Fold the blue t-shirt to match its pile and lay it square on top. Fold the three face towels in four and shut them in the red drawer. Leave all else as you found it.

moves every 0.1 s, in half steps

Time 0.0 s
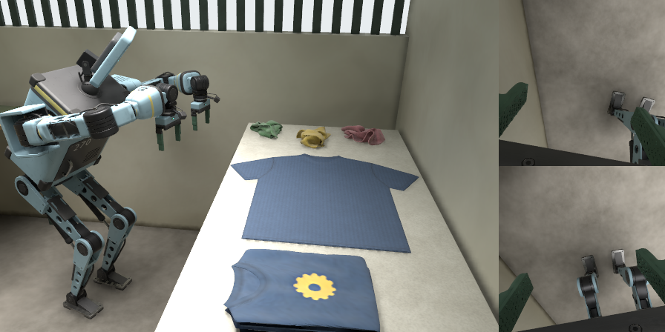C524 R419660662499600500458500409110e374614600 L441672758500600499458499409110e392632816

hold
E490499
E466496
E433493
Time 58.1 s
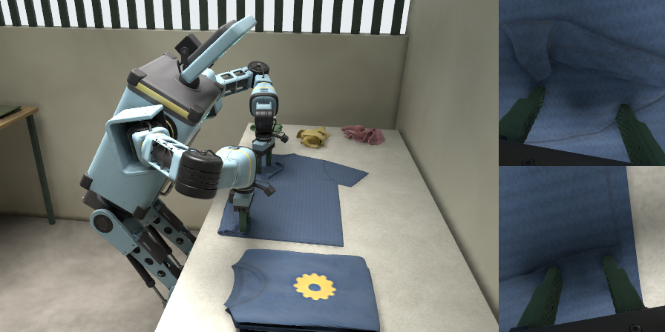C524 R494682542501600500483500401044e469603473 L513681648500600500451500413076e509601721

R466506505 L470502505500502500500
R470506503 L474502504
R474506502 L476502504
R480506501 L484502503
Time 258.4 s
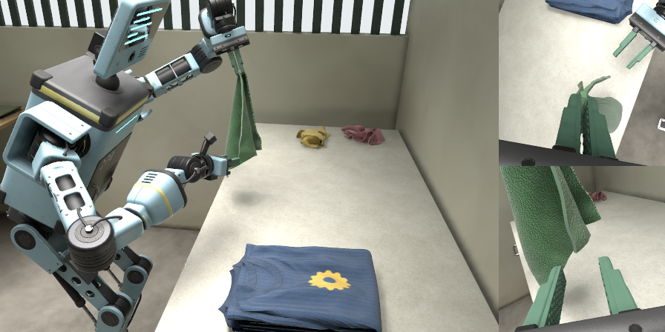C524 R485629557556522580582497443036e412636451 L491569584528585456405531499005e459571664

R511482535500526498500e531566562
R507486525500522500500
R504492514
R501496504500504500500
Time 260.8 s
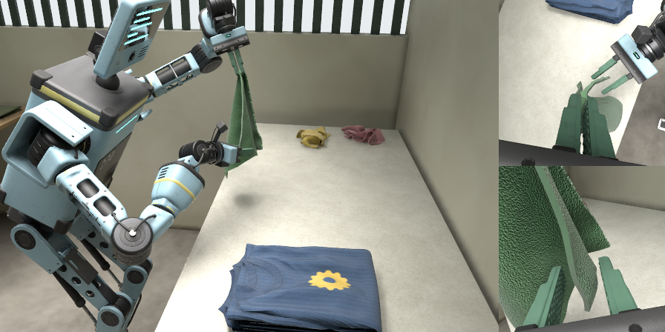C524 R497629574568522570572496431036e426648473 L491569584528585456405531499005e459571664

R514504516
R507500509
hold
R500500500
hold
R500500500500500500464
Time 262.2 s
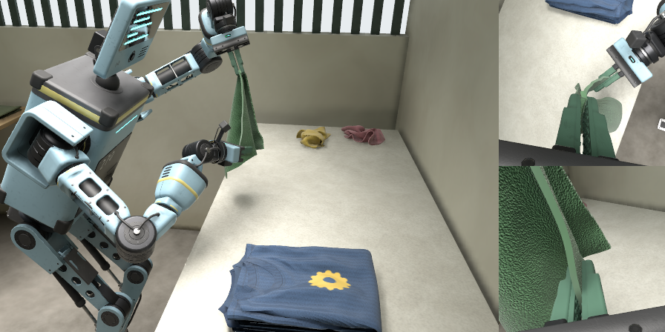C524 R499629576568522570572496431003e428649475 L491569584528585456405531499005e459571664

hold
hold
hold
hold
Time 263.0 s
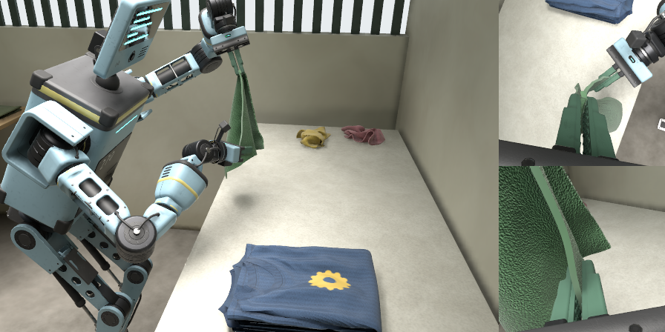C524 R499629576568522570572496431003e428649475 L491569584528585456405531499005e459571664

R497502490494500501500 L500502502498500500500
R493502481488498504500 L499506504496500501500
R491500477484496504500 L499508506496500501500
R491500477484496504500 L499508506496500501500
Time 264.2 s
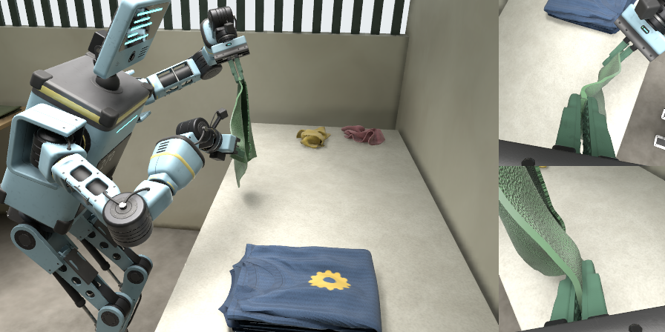C524 R492627558558555560579479443003e430624460 L491575588527580446405529495005e458580675

R484480458465492509500 L501522508490500501500
R486478459465492509500 L501524508490500501500
R487472461465492509500 L499524508490500501500
R487468463467492509500 L499524508490500503500
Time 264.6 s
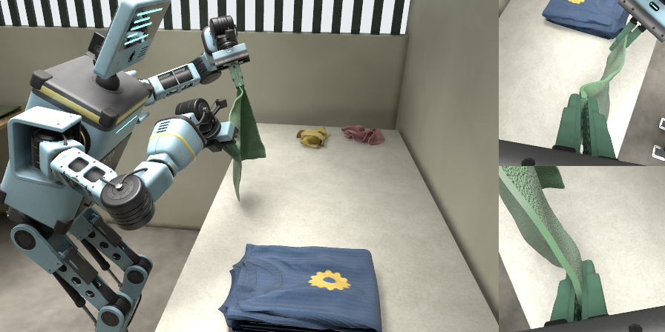C524 R489623549550573547584471455003e431612460 L491580590527576440404528493005e457586680

R487462465469492508500 L499524508490500503500
R487460467469492508500 L499524506490502501500
R488460471471494508500 L501522504492500501500
R491460475473494508500 L501522504492500501500
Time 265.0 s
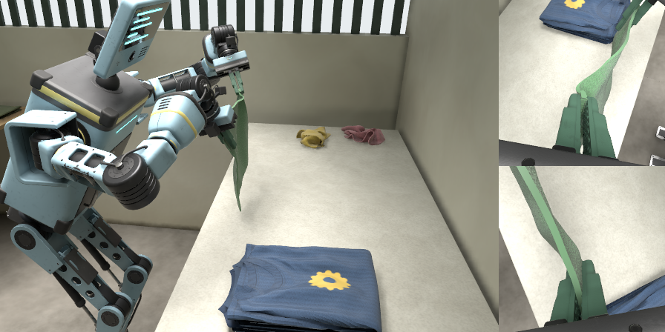C524 R486613541543586529589466469003e434600462 L491586591526571435404526491005e456592685

R493462477477494507500 L501520504494500501500
R493464479478496505500 L501518504494500501500
R494466483482496504500 L500516502494500503500
R496468486482496504500e502460514 L498514502494500501500
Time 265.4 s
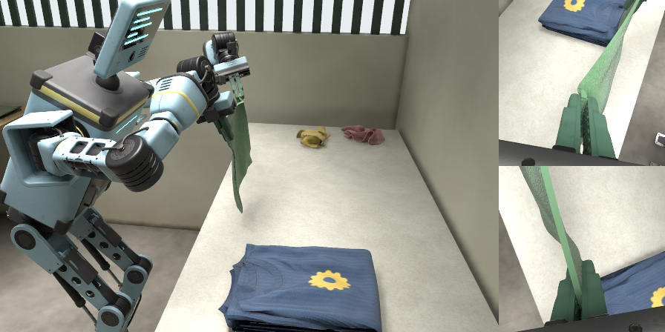C524 R485606537538591517591466476003e436592466 L491590592525569432404525490005e454596688

R498472486484496504500e500460512 L498514502496500501500
R496476488486496502500e497462510 L501512504496500501500
R497484492492498501500
hold
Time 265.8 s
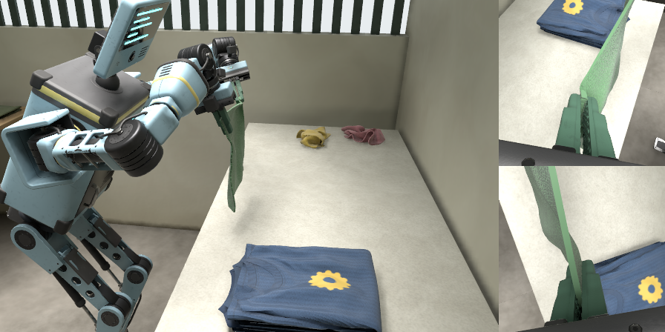C524 R484600535536593508593466483003e435584468 L491593592525566429404524489005e453599689

hold
hold
hold
hold
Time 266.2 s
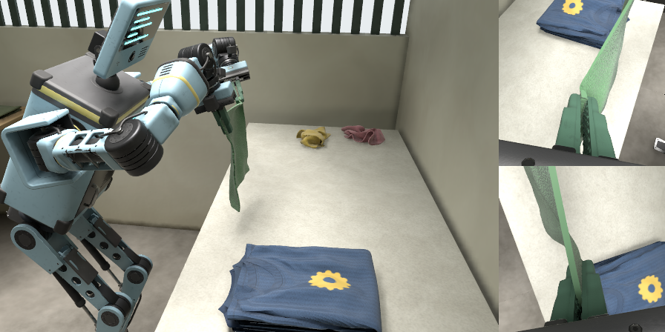C524 R484600535535593508593466483003e435584468 L491593592525566429404524489005e453599689

hold
hold
hold
hold
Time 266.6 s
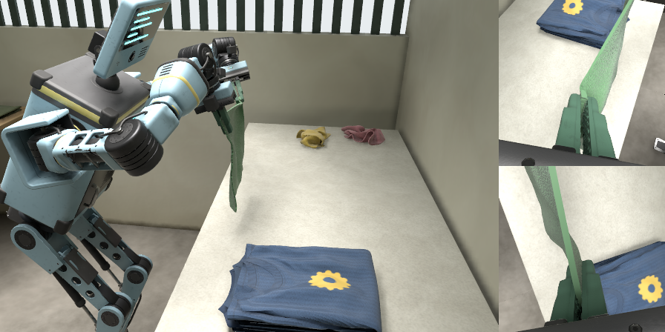C524 R484600535535593508593466483003e435584468 L491593592525566429404524489005e453599689

hold
hold
hold
hold
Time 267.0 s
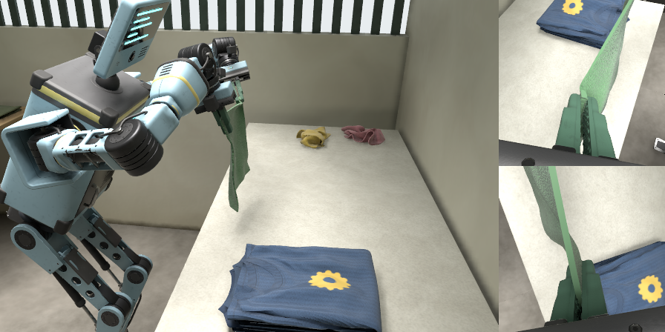C524 R484600535535593508593466483003e435584468 L491593592525566429404524489005e453599689

hold
hold
hold
hold
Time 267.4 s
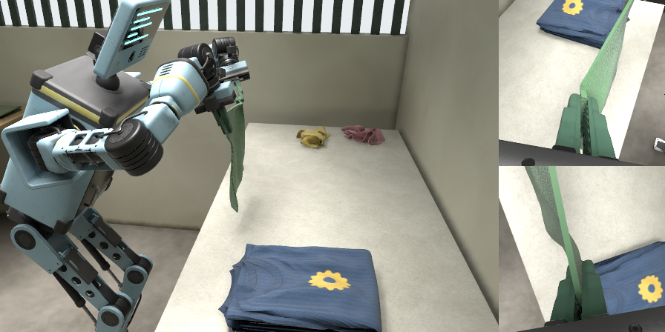C524 R484600535535593508593466483003e435584468 L491593592525566429404524489005e453599689

hold
hold
hold
hold
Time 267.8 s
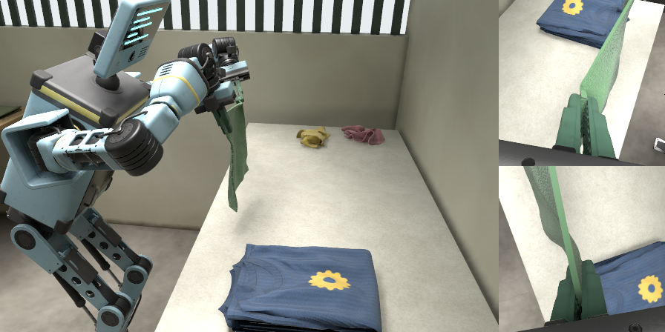C524 R484600535535593508593466483003e435584468 L491593592525566429404524489005e453599689

hold
hold
hold
hold
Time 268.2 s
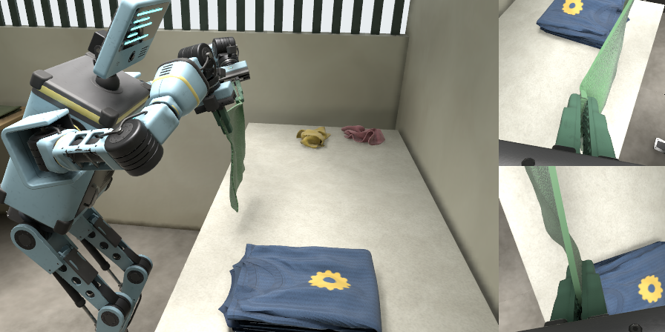C524 R484600535535593508593466483003e435584468 L491593592525566429404524489005e453599689

hold
hold
hold
hold
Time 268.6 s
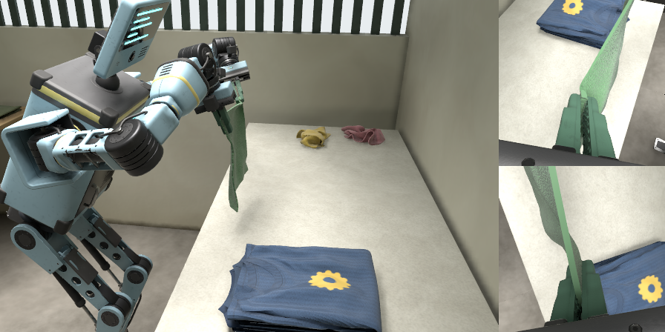C524 R484600535535593508593466483003e435584468 L491593592525566429404524489005e453599689

hold
R490504497500500502500 L487504506502504500500
R478508499500498502500e488494486 L475506508504508499500
R472510502501498504500e481482482 L469508508506508499500
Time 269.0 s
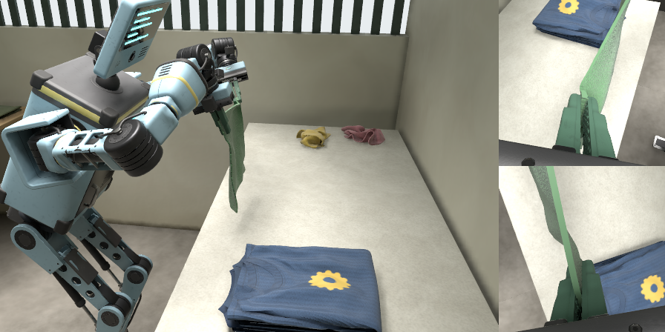C524 R482601535535593508593467484003e434584467 L488593592523566429403525492005e452599690

R472512502501498504500 L467510509506510501500
R472516500501498504500 L469514508506512501500
R472518500501498506500 L471518508506514499500
R472522502501496506500 L469522508506514499500
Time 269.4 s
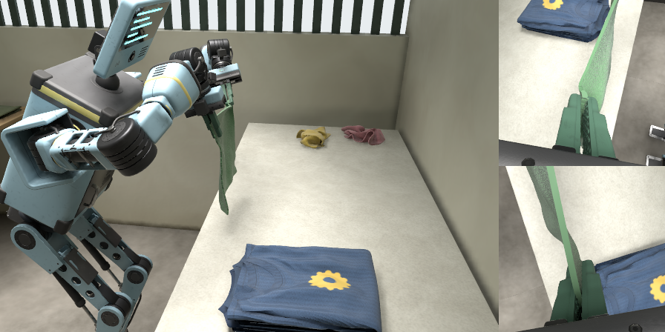C524 R476604536531594509594470485003e433583465 L482596593517568429403525501005e451600692

R474526502501496506500 L471524508508516499500e491504511
R478530501501498508500 L475528508508514501500e491502511
R480536501501498508500 L481534507506512503500
R482544500501498510500 L485542506505508507500
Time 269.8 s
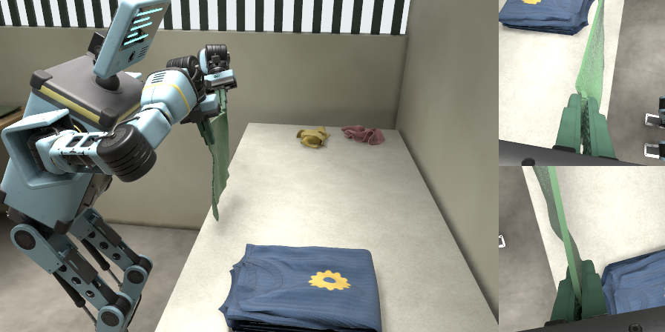C524 R471609537527596510596474487003e432586463 L476601594511571430404525510005e449602694

R488550498501500510500 L489548506505504509500
R501550496501500510500 L503550504505502509500
R516548496501500510500 L520548501503500510500
R533548493501500510500 L536546499503500510500
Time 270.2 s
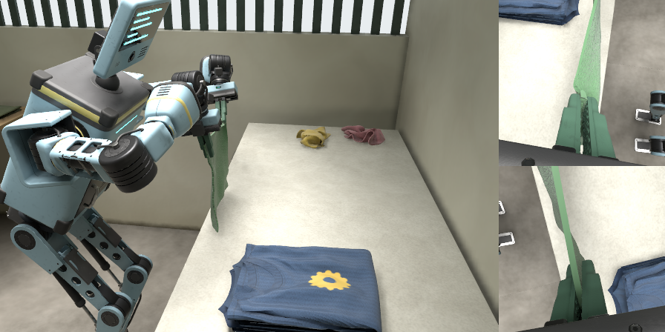C524 R470620536520597511597482488003e433592463 L477612594504572431403518513005e449607695

R545546492503502510500 L546546498503500510500
R547544490503502508500e507522505 L550546497503500508500
R545544490501500506500e507516507 L548544497503500506500
R543544492501500506500 L544544498503500506500
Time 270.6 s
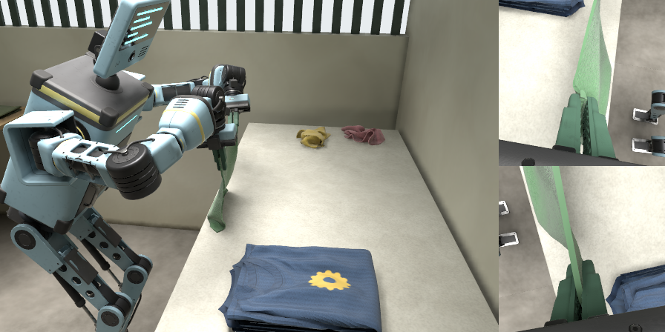C524 R480630535514598512598488487003e435597464 L487621592500573431402513513005e452611691

R541546492501500506500 L544544498505500507500
R541542490501500504500 L544542498505500505500
R541540490501502504500 L542542498503500506500
R539538493501502506500 L540538499503500506500
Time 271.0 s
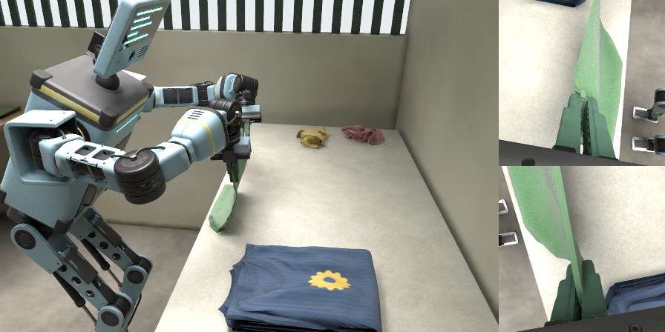C524 R489639534510599512599492487003e438602467 L496630591497573432401508513005e455615686

R537536493501500506500 L538536499503500506500
R535534491501500504500 L538534499503500506500
R533532491501502504500 L536530499
R531530492501502504500 L532528498503500504500
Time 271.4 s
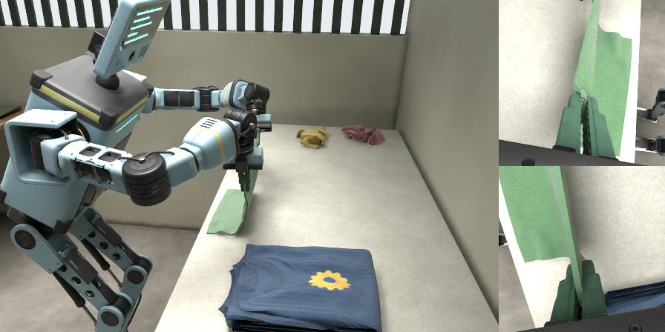C524 R495645533507599513599495487003e440605471 L503636590494573432401505514005e457618681

R529528494501500504500 L528526500503500504500e510502483
R527524492 L526524500503500504500e510500483
R523522493500502502500 L526520500503500504500e510500483
R521520493500502502500 L524520501503500504500
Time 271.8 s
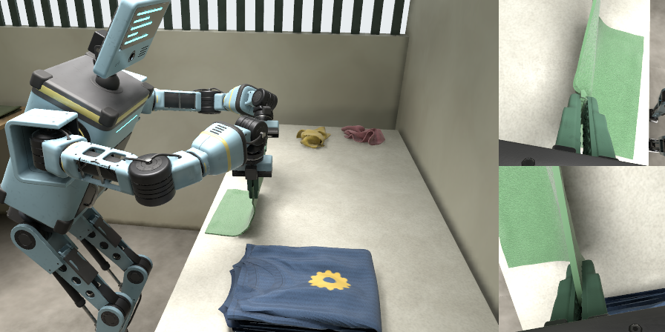C524 R502651532504599513599498487003e442607475 L510642589492573433401502514005e460619677

R521518493500500502500 L522518501503500504500
R522516495502500502500 L520516501
R518516496 L518516502505500503500
R511510494500502502500
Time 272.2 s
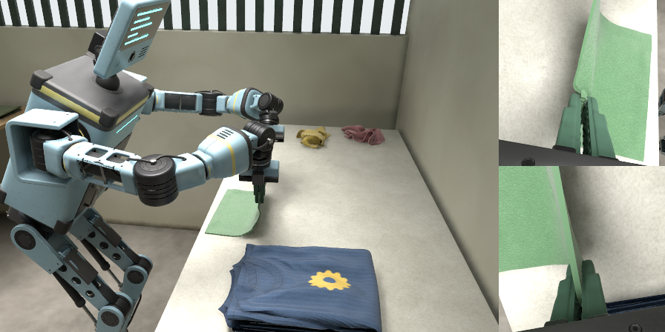C524 R506654532502599514599499487003e444609477 L514646589491574433401500514005e461620673

L505502503
hold
R500502498
hold
hold
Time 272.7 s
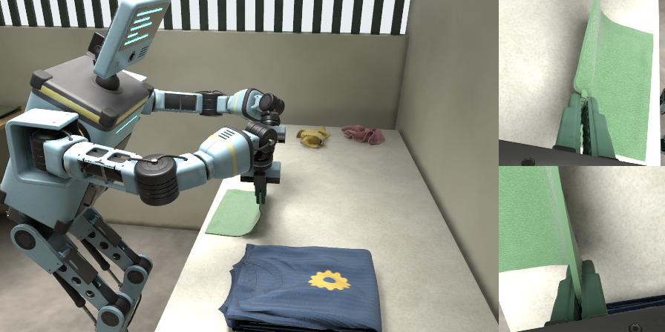C524 R507654532502599513599500487003e444609478 L514646589491574433401500514005e461620673

hold
hold
R499506496499500494500 L501506504499500496500
R502512498498500488500 L499510504499500490500
R500516498498502484500e487500476 L497514505500500488500
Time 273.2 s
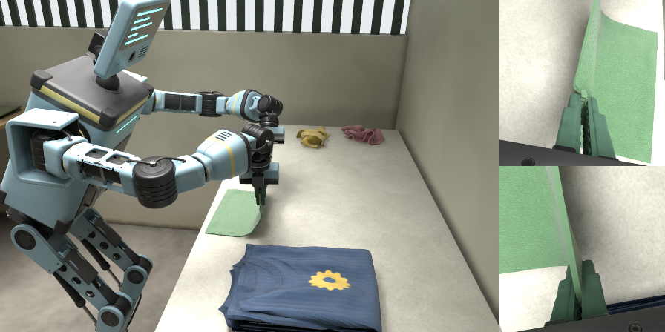C524 R507656532508599513599494487003e443609477 L514647589494574433401505514005e461621674

R499516496498502484500e484502474 L497516505500500486500
R498516498497500480500 L495518505498500484500
R496520499497500478500 L493518507498500484500
R494522499497500476500 L491520507500500482500
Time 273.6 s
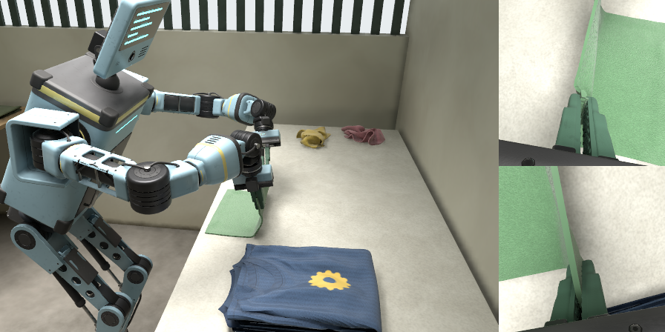C524 R506659532520597511597481487003e440611472 L513651589502573431402515513005e458624679

R494522499496500472500 L489522506499500478500
R490524499498500468500 L487524506496500474500
R486524500498502468500 L483526506496500474500
R482524500495502466500 L479526509496500472500
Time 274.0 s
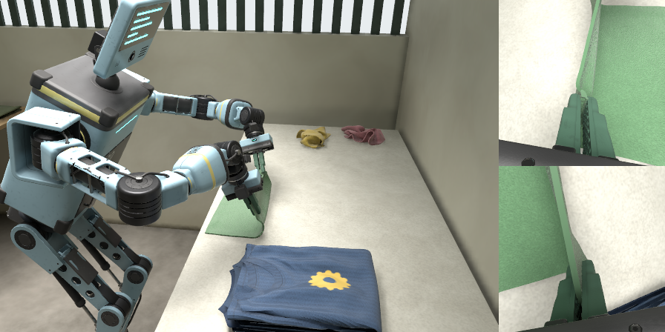C524 R504664532543590508590458488003e436614466 L509657590516569430407534512005e452628685

R478524501495500464500 L473528510498500470500
R470524504495500462500 L467528511498500470500
R464522503495500462500 L461528511496500470500e459508542
R462520503497500462500 L457526512496500470500
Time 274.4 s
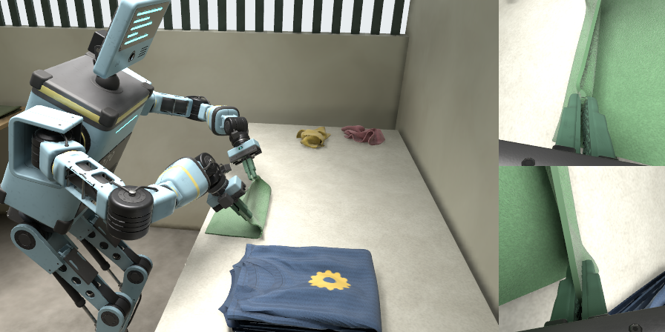C524 R497669533565576504576435491003e431621461 L502663591531562428416554511005e444631693

R460520505497500464500 L457524512496500470500
R460518505495500466500e481534493 L459522512496500472500
R462514505496500468500 L463520511497500476500
R464510505498500472500 L467518511499500478500
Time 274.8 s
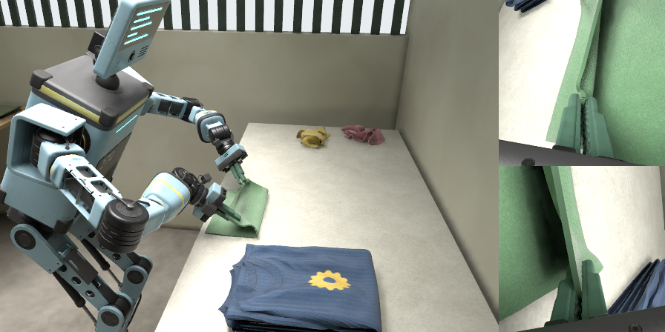C524 R490672535580560503560420493003e426628459 L494667593540554426427567509005e436634700

R464510503499500476500 L469516508499500480500
R466508503497500480500 L473512508498500482500
R468506504498500482500 L475510509498498484500
R474506504498500484500 L479510509498498486500
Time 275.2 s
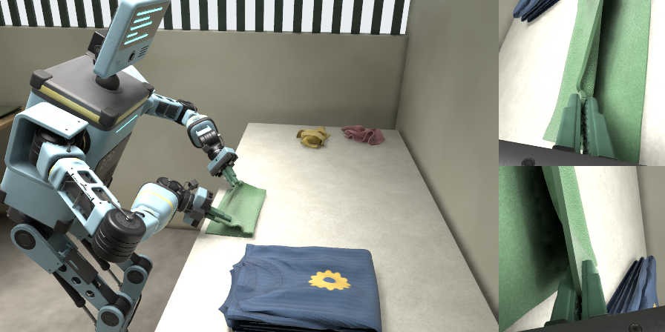C524 R483674536589546502546412495003e423635459 L487670594547547425437577508005e429638703

R474506502500500484500 L481508509500498488500
R476504501500500486500 L485508508501498490500
R478504501498502488500 L485506508501500490500
hold
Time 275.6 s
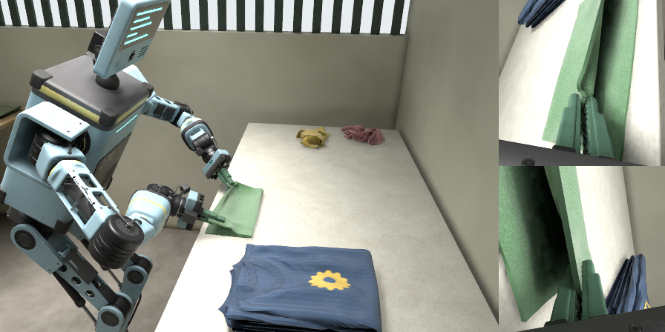C524 R479674537592539501539408495003e421639460 L484671594550543425442581508005e424641705

R494500501 L499502506
hold
hold
hold
R508498497501500504500e505486495 L512498502501498504500
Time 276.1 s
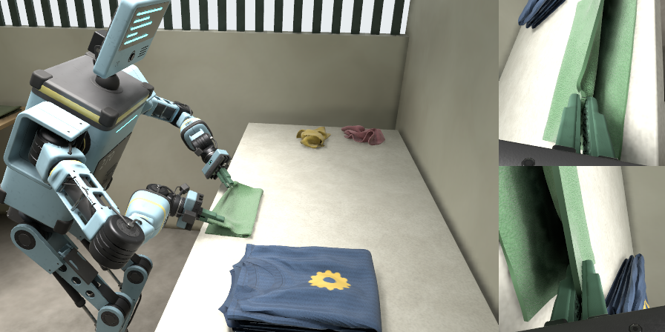C524 R478674537592538501538408495003e421640460 L483671595550543425442581508005e423641705

R518496496504500512500 L524494501503498510500
R524494495504500516500 L530492500504498514500
R525492492502500518500 L530490500504498514500
R527490494503500520500 L533488502504500516500
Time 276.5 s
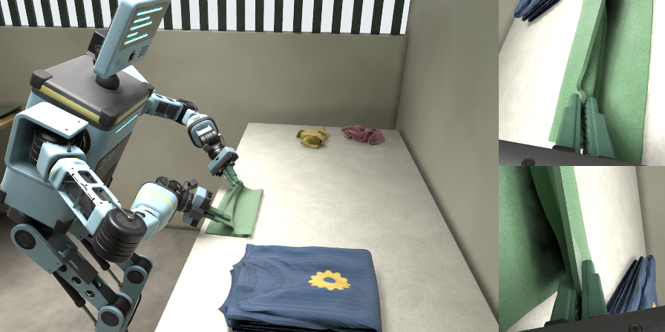C524 R484673536587549502549413494003e424635460 L489669594546548426435575509005e429638703

R529490494503500522500 L536486501505500520500
R531488494506500525500 L542484500507498521500
R533486491506500527500 L544482498507498523500
R535482491504500532500 L546478498507498525500
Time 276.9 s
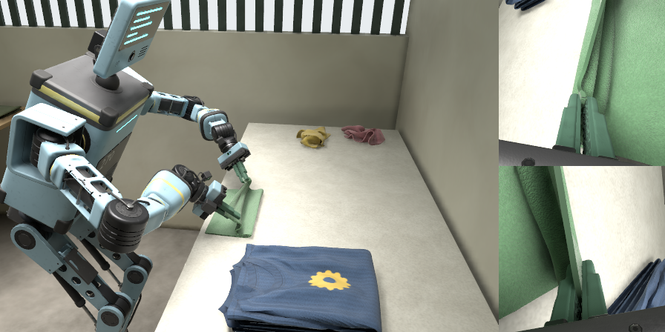C524 R491670535577564503564423492003e427628459 L498665593538557427424564510005e437632700

R535480493505500534500e521450503 L548472499506498527500
R533476493507500535500 L548468499506500529500
R531472492507500537500 L548466497508500529500
R531470488505500538500 L548466495508498527500
